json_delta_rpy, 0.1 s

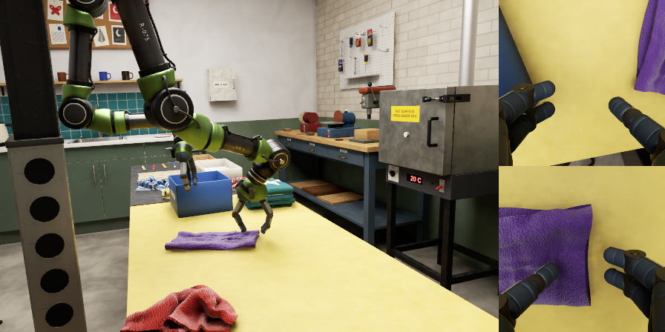R 427 -178 847, 1 1 -100, 83 -55 0, 43, tips 0 -31 145, 12 29 147, -12 29 147. L 329 85 951, 10 -3 -99, -55 -84 -3, 52, tips 0 35 146, 12 -34 147, -12 -34 147. Base. Camera -122 -1122 1227, 49 85 -17, 86 -51 -4

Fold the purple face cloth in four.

{"right": {"position": {"x": -1.1, "y": 0.4, "z": -3.9}, "rotation": {"roll": 0.1, "pitch": 0.7, "yaw": 0.0}}, "left": {"grip": 0.42}}
